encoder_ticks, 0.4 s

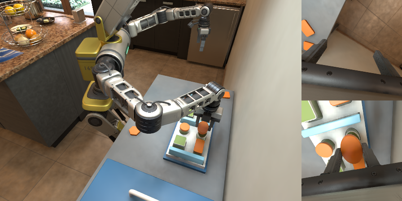R joints 92 54 -95 90 -88 87 -32, 484 -294 110, -1 0 -100, 93 -36 -1, 47. L joints 98 41 -82 71 91 -105 31, 535 276 231, 0 0 -100, 0 100 0, 110. Torso joints 356. Base. Camera 266 -842 767, -3 74 -68, 100 4 0
3100,2658,963,3075,1046,3036,1679,47,3164,2512,1119,2856,3089,855,2401,110,356,0,0,2048

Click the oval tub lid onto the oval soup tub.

3097,2650,962,3061,1041,3036,1655,37,3164,2511,1119,2856,3089,855,2401,110,356,0,0,2048
